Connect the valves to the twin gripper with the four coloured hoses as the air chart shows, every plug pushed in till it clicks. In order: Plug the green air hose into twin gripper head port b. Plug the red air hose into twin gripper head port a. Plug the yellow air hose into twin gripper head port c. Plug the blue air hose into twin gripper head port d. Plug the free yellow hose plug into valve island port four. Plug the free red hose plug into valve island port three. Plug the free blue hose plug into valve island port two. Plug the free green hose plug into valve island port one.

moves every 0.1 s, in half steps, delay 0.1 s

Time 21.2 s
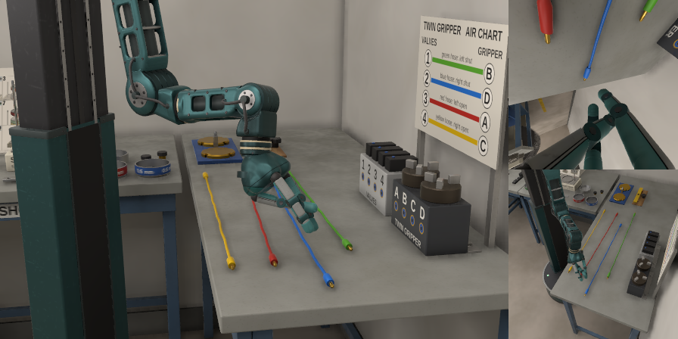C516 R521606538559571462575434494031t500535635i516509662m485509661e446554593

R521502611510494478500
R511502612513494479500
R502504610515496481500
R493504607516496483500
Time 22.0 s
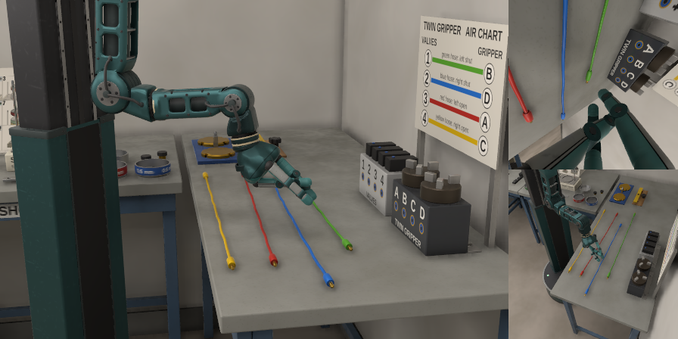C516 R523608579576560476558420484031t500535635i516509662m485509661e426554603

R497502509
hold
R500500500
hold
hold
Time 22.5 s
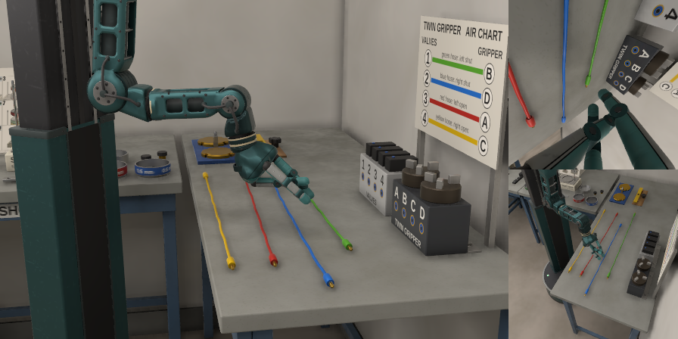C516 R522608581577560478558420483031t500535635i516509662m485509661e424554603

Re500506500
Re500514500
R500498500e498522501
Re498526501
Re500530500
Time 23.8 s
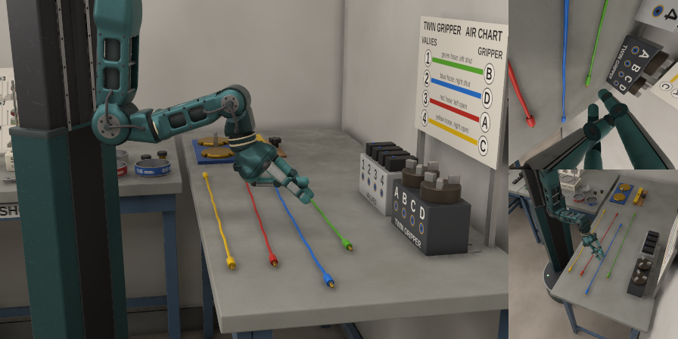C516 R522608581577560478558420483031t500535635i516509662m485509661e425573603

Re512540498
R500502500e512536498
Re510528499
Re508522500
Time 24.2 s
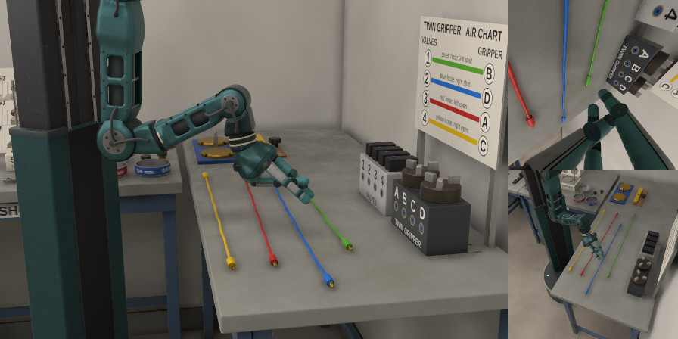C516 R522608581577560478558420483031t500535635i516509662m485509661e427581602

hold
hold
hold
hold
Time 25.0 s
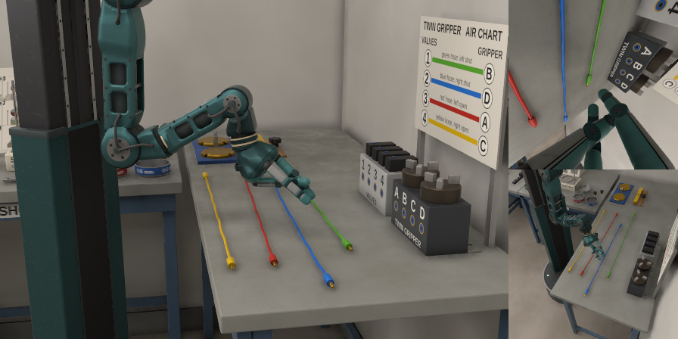C516 R523609581575560473557420480031t500535635i516509662m485509661e429584602

R519506507500538500500
R521508506500540500500
R525508505500540500500
R528508502500540500500
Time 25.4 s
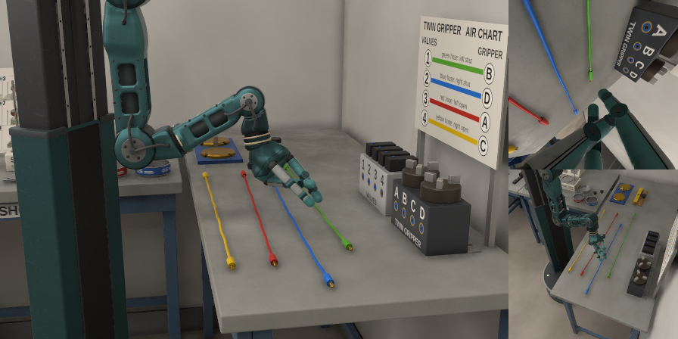C516 R527610582565560453549420465031t500535635i516509662m485509661e435584601

R532510501502540499500
R535512500502540499500
R540512500500540500500
R540512500500540500500
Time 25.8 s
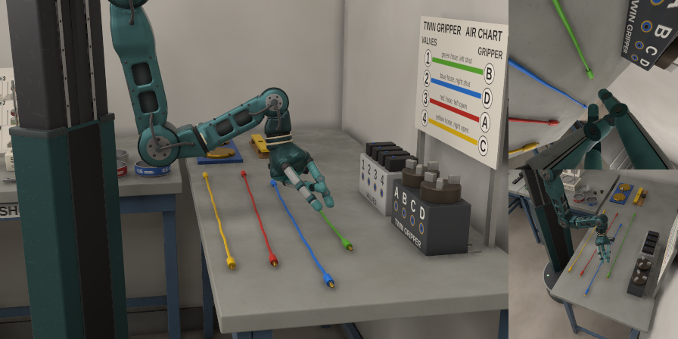C516 R533612582549560437537420452031t500535635i516509662m485509661e447584602

R538512501500540500500
R534512500502540499500
R531512499502540499500
R529512498502538499500
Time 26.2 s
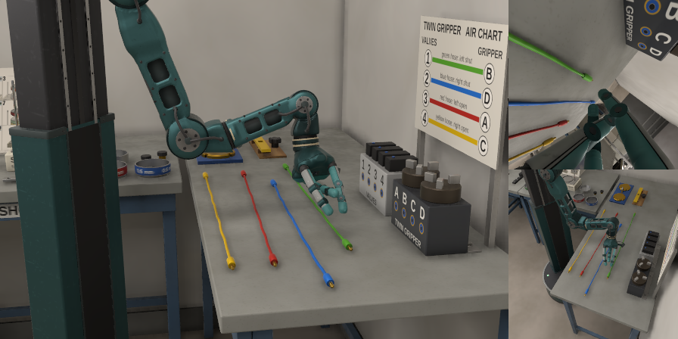C516 R540615581528560425521420444031t500535635i516509662m485509661e462580605

R525512499500536500500
R519510500500532500500
R513508500500524500500
R508506500502514499500
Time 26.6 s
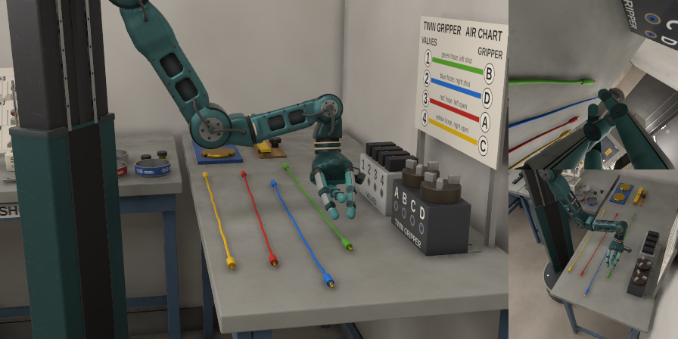C516 R544617581508560420506420441031t500535635i516509662m485509661e474575606

R502502499502506499500
R500500500
hold
hold
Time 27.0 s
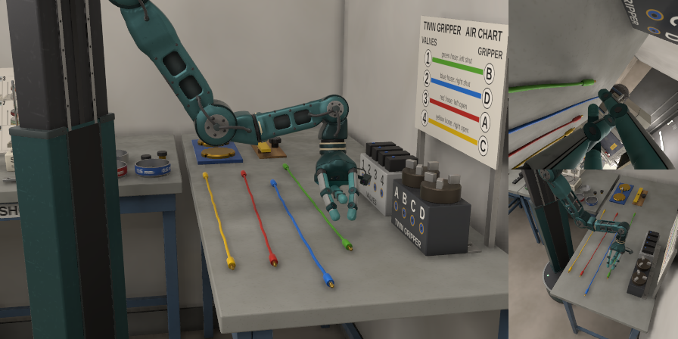C516 R545618581505560420504420440031t500535635i516509662m485509661e477573607

hold
R500510500
R499520498
R499526498
R502528499
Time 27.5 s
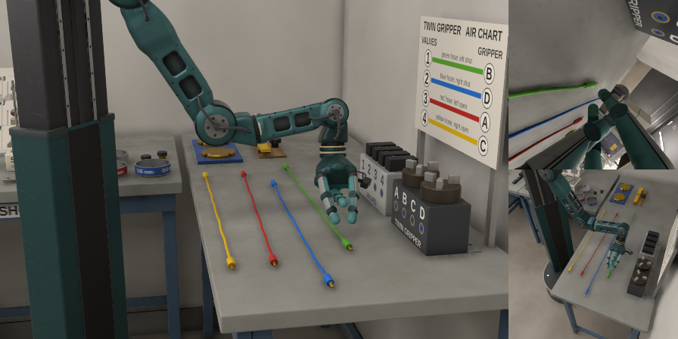C516 R545620581505560420504420440031t500535635i516509662m485509661e477573607

R502532499
R500532500
R500528500
R500522500
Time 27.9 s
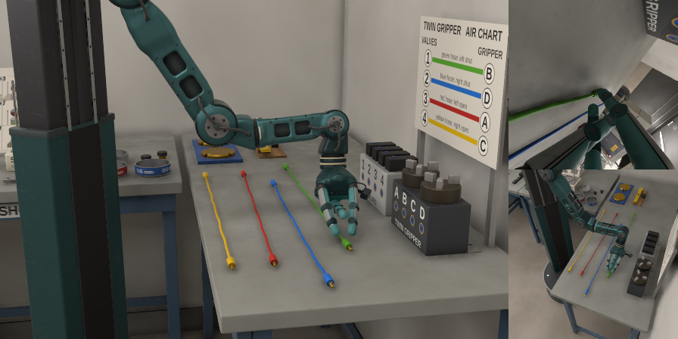C516 R545627580505560420504420440031t500535635i516509662m485509661e478573607

R500518500500500500500
R500512500
hold
R500502500
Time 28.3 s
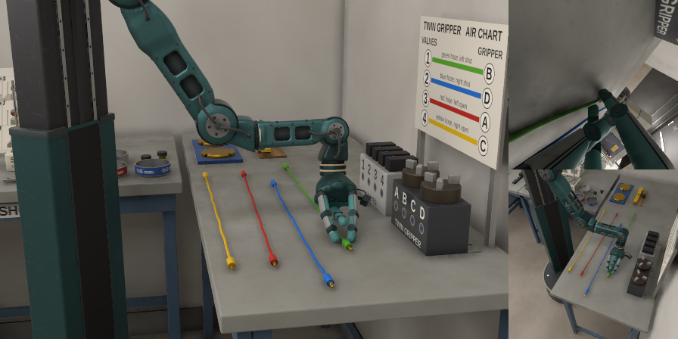C516 R545630580505560420504420440031t500535635i516509662m485509661e478573607

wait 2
Ri506503501m494503500
Rm499501499
Ri497498499m508495497
Ri488493496m514492495
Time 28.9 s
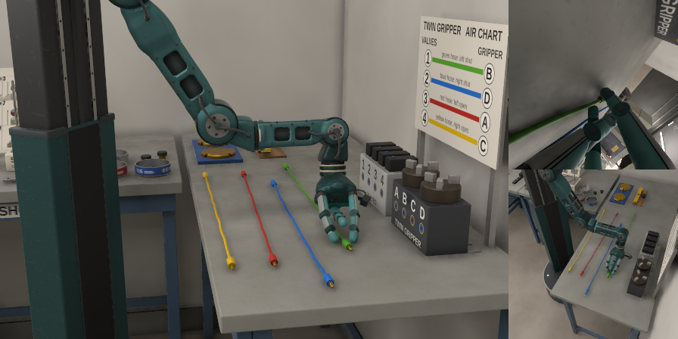C516 R545630580505560420504420440036t500535635i520512663m483510661e478573607

Rm514492494
Ri490494496m513492494
Ri492495496m513492493
hold
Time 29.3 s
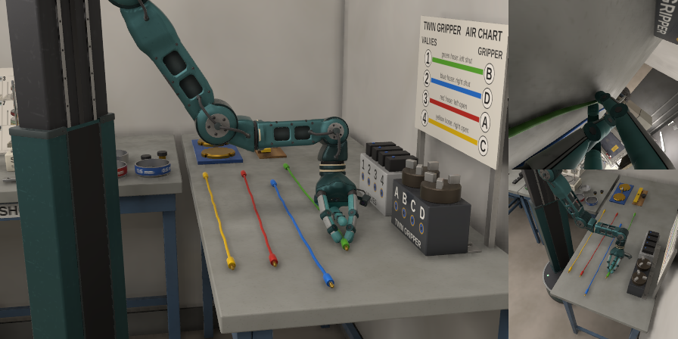C516 R545630580505560420504420440022t500535635i511506660m491505658e478573607

Ri492495496
Ri491495496
hold
hold
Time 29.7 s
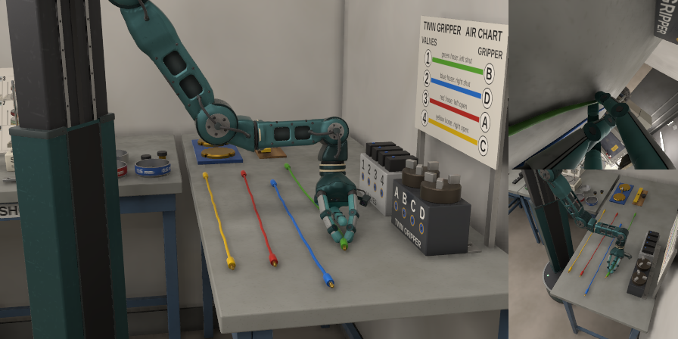C516 R545630580505560420504420440021t500535635i510506659m492505658e478573607

hold
R500500500502494499500
R498498501502486499500
R496494499500474500500
R493490498500466500500m512493494
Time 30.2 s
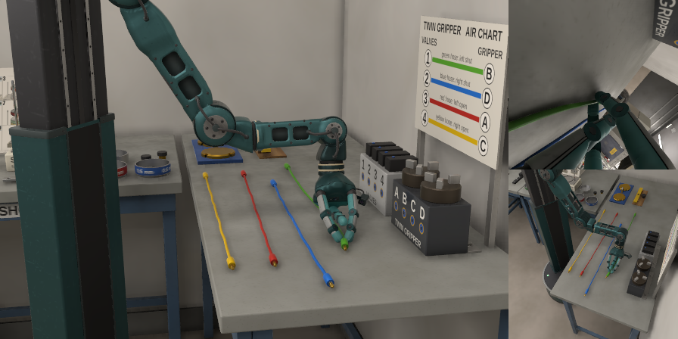C516 R545630580508560421506420440021t500535635i510506659m492505657e476574606

R489486499500462500500
R491484497500460500500
R493482496500460500500
R493480498500460500500
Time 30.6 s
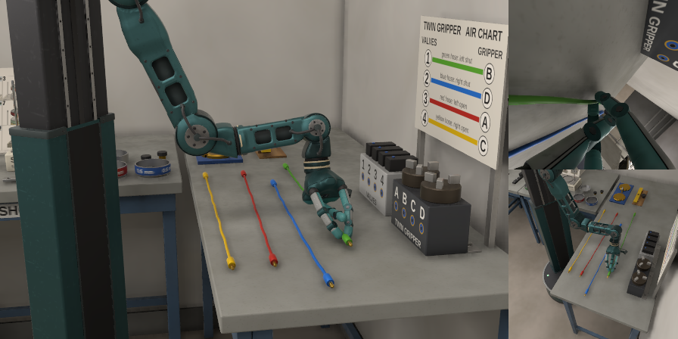C516 R544627580529561426522420443021t500535635i510506659m492505657e466579605

R495476497498458499500
R497474497498458499500
R498470499500460500500
R501468502500460500500
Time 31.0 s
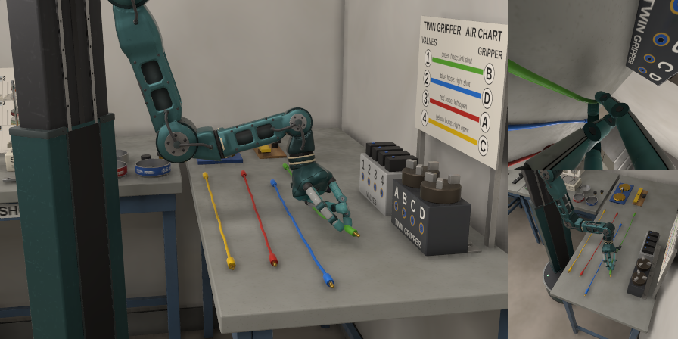C516 R543622580550560437537420453021t500535635i510506659m492505657e456582602

R504468501498460501500
R509470503498460501500
R514476506500460500500
R517484509500460500500
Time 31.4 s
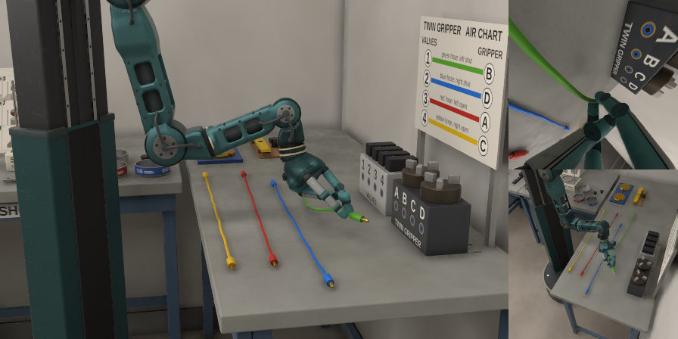C516 R545616581565560454549420465021t500535635i510506659m492505657e452583601

R519498509500460500500
R521508506500460500500
R518512503500458500500m513493493
R515514502500458500500
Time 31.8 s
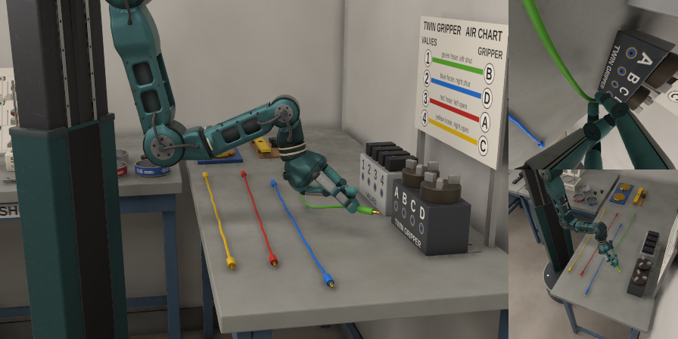C516 R549615583576560475557420481021t500535635i510506659m492504657e452583599

R514514498500460500500
R515512495500460500500
R515510493500460500500
R515508493500460500500
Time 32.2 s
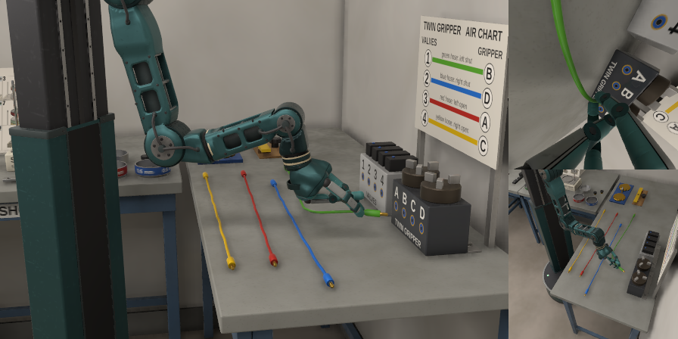C516 R552617584580561498560420498021t500535635i510506659m492504657e454582597

R513508494500462500500
R511506495500466500500
R508504498500474500500
R506500498500484500500
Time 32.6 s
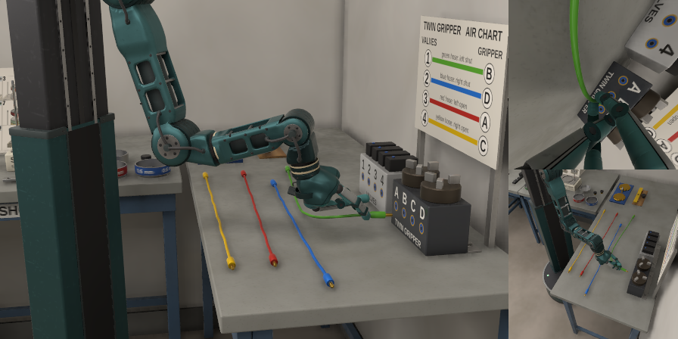C516 R555619583577560520559420514021t500535635i511506659m492504657e458581594

hold
hold
hold
R506500500499496498500
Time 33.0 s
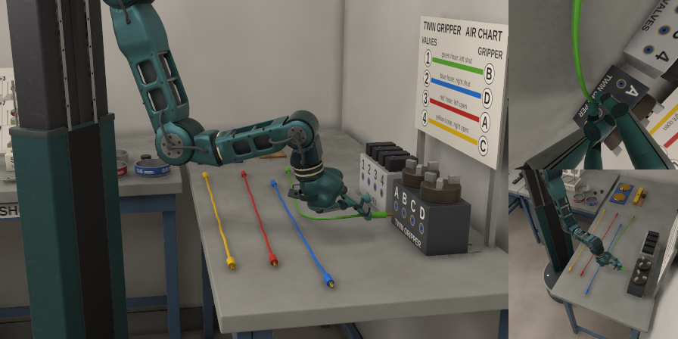C516 R555619583576560525557420519021t500535635i511506659m492504657e460580592

R513500500500492494500
R517500501500492494500
R517500501501494496500
R517500501501496496500
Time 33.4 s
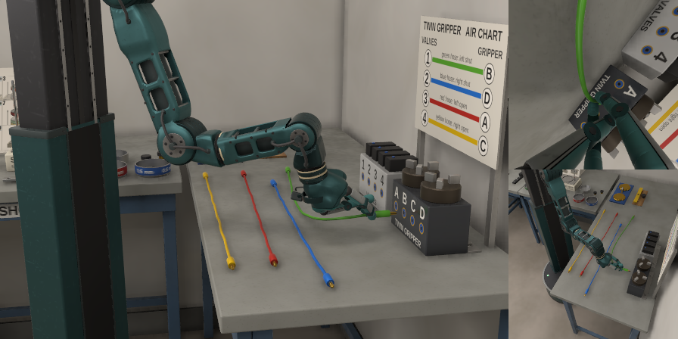C516 R558619583576558529554418521021t500535635i511506659m492504657e461580592

R515500502
R515500502
R515500502
R513500502
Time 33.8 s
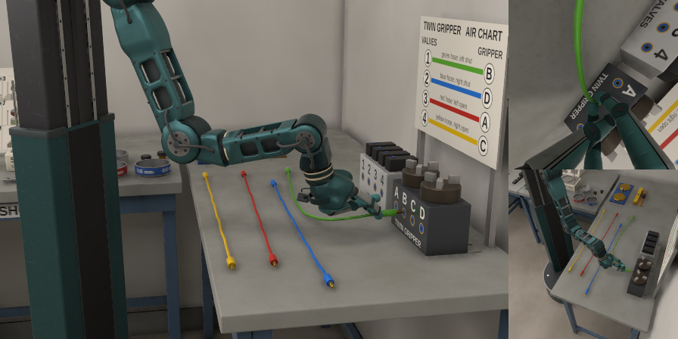C516 R562619584577556530552417522021t500535635i511506659m492504657e464579591

R516498504
R518498503
R520498504
Ri491495495
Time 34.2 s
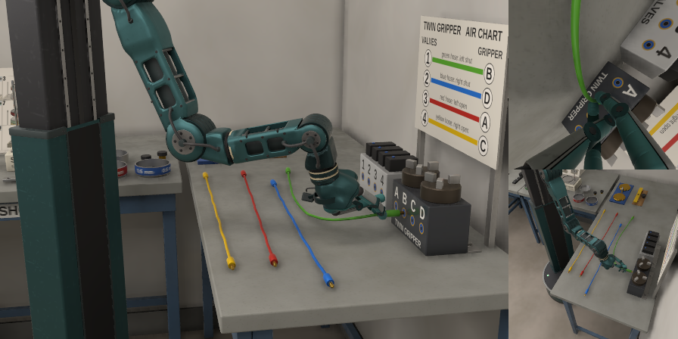C516 R564619584576557530553418522020t500535635i510506659m493504657e466578591

Ri490494495
hold
R507498502i489493494
hold
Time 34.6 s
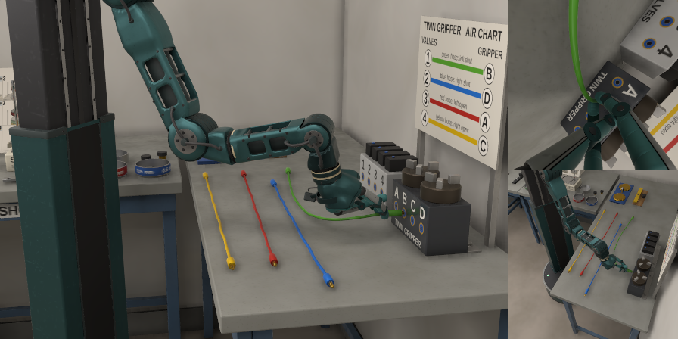C516 R565619584576557530553418522020t500535635i510506659m493504657e467578591

R509498503
R518496505i488493494
R527494506i487492493
R533490507
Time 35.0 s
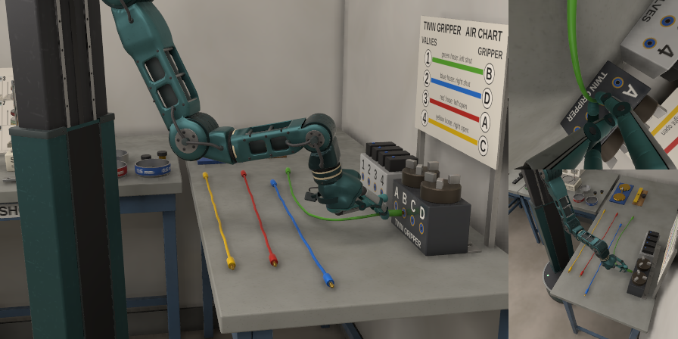C516 R565619584576558530553418522019t500535635i510506658m494503656e468577591

R540490509
R545490509501498496500m508495496
R547490511
R549488510i490494496
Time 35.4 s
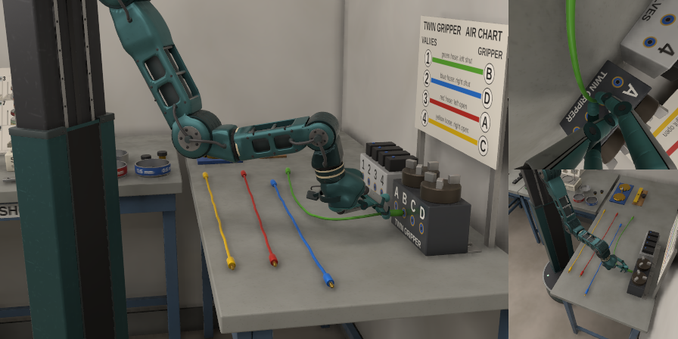C516 R566619584575559531555419522019t500535635i510506658m494503656e471576590

R543490512
R535488510
R528490510m505497498
R512494507
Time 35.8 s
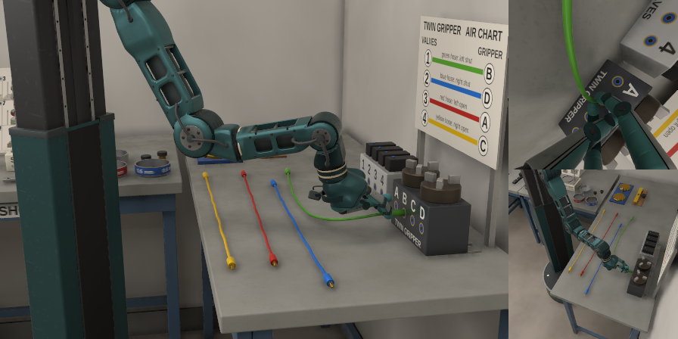C516 R567619584575559531555419522019t500535635i510506658m494503656e472576590

R497496505i494497498
R487498504
R479500500
R481500500
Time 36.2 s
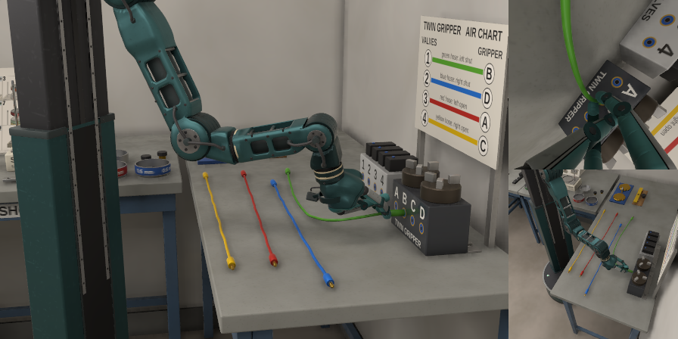C516 R566619585576557531553418522021t500535635i512507659m493504657e468577591

hold
R491500497500500500500
hold
hold
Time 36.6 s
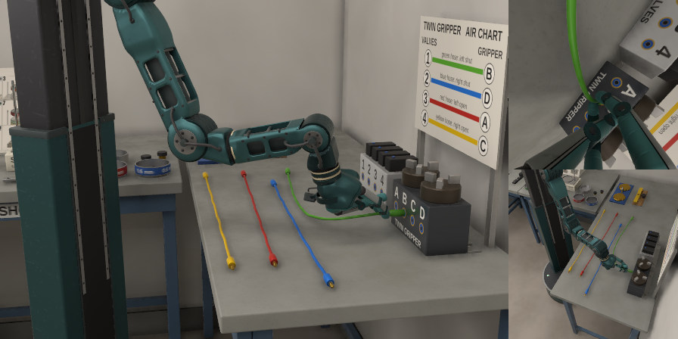C516 R565619584577556531552417522022t500535635i512507659m492505658e467578591

hold
Ri506503500m494503500
R492500500
Ri506503500m494503500
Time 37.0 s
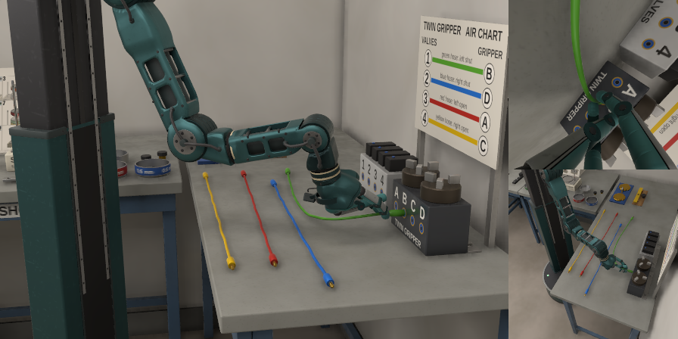C516 R564619584577557530552417522025t500535635i514508659m490506657e467578591

Ri506503500m494503500
Ri506503500m494503500
R501500502i506503500m494503500
Ri506503499m494503499
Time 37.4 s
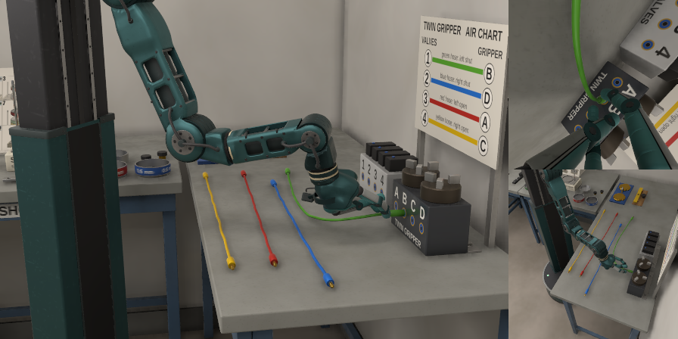C516 R564619584577556530552417522036t500535635i520512659m483510657e466578591

Ri506503499m494503499
Ri503502499
Ri499500498m499500498
Ri497498498m502499498
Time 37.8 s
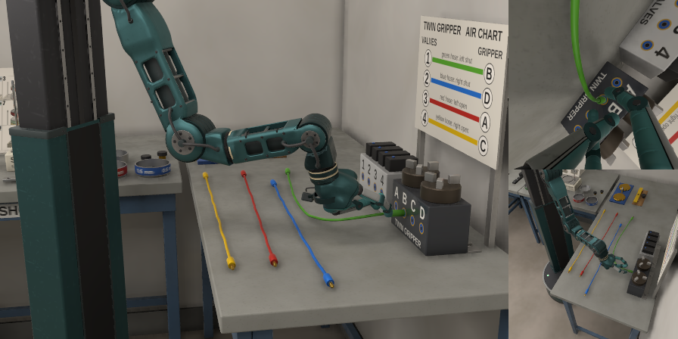C516 R564619584577556530552417522043t500535635i524514657m478513655e466578591

Ri497498498m503498497
Ri494497503m504497504
R498498499500506500500i493496506m505497507
R496494501500514500500
R492488502501524502500
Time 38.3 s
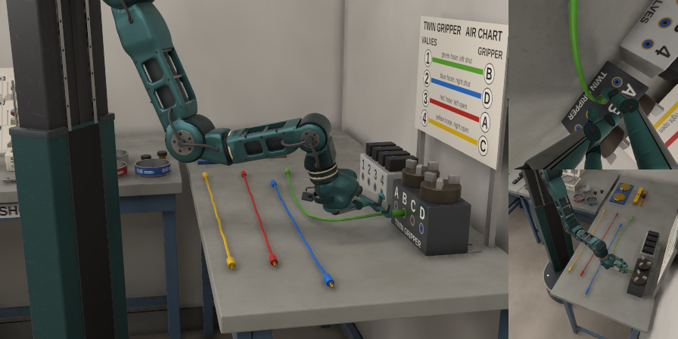C516 R563619584577557528553418520037t500535635i520512661m481511660e466578591

R487480504501534502500m505497500
R477478501500538500500m501499500
R472478496500540500500i499499500
R464480492500540500500
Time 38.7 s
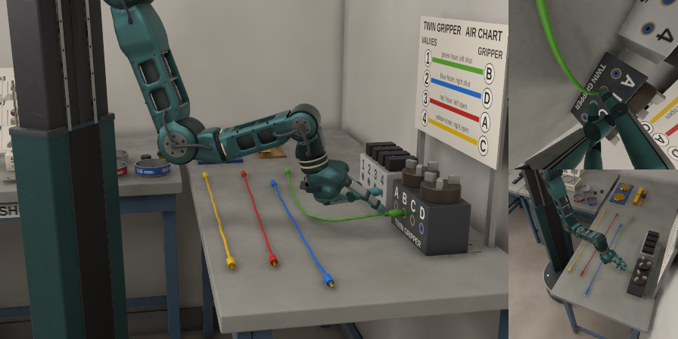C516 R560615584582557509557418507031t500535635i516509662m485509661e461580594

R457484488501540502500
R452488485501540502500
R450490486500540500500
R449494484500540500500
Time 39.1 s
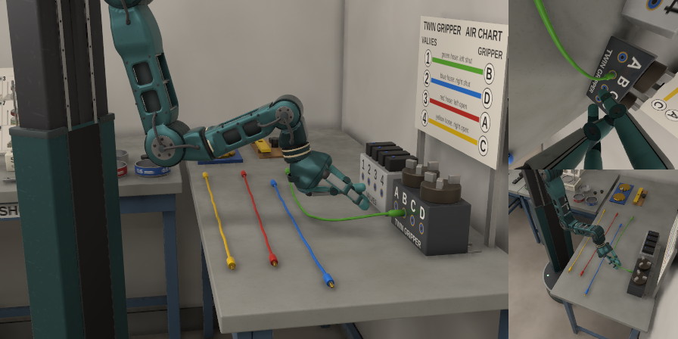C516 R551612581580558486557419490031t500535635i516509662m485509661e453582598

R449498484500540500500
R450500482501540502500
R451502484501540502500
R452502481500540500500
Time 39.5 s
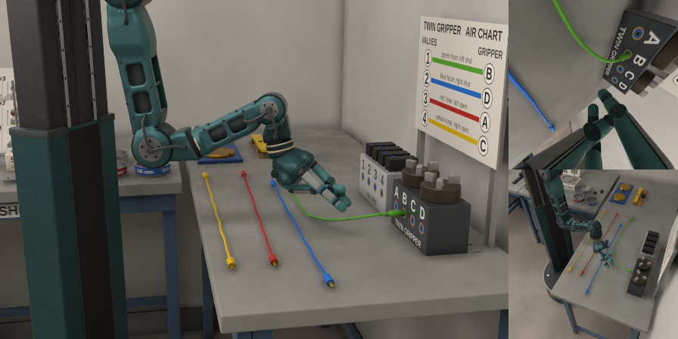C516 R540611577572558463552419474031t500535635i516509662m485509661e446584600

R453502483500540500500
R452502481500540500500
R453504483501540502500
R454506480502540501500
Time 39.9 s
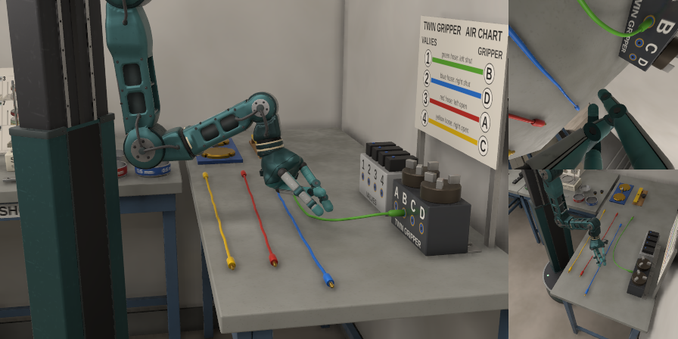C516 R529612572559558444543419460031t500535635i516509662m485509661e441584600

R456506480502540499500
R454508480500540500500
R454508480501540502500
R456510480501540502500
